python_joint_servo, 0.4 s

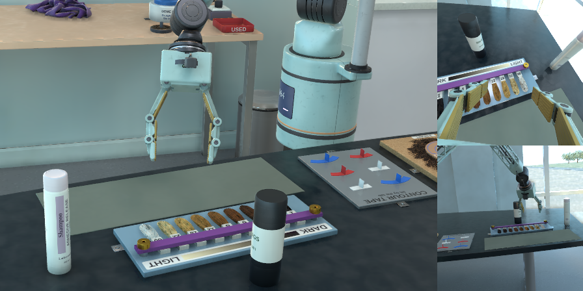R joints -41 48 90 55 20 -80, 738 746 176, 18 53 -83, 95 -30 1, 120. Torso joints 161. Camera 1170 2195 839, -31 -87 -39, -95 32 5
arm.servo_j([-0.718, 0.830, 1.571, 0.956, 0.356, -1.397])
arm.gripper.move(0.120)
torso.move(0.161)

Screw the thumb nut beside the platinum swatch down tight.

arm.servo_j([-0.678, 0.771, 1.673, 1.090, 0.437, -1.663])
